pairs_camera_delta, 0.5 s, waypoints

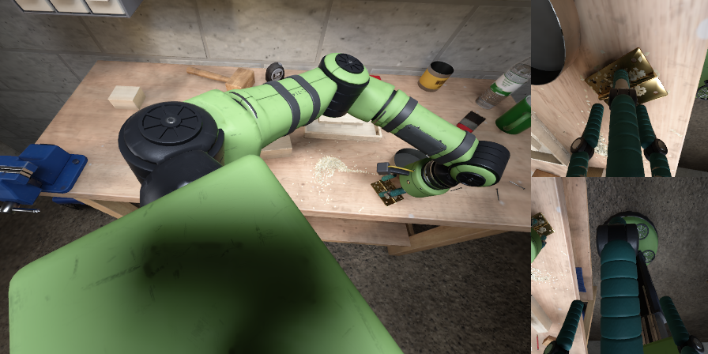R 378 121 241, 0 47 88, 52 75 -40, 102. L 350 30 577, -8 23 97, 23 95 -21, 42. Camera 549, 0 -47 -88

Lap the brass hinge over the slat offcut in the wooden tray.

R: position x=+0 y=+0 z=+0 grip=+1 | L: position x=-15 y=+5 z=-6 rotation rx=-19.7 ry=+6.2 rz=+23.1 grip=+60
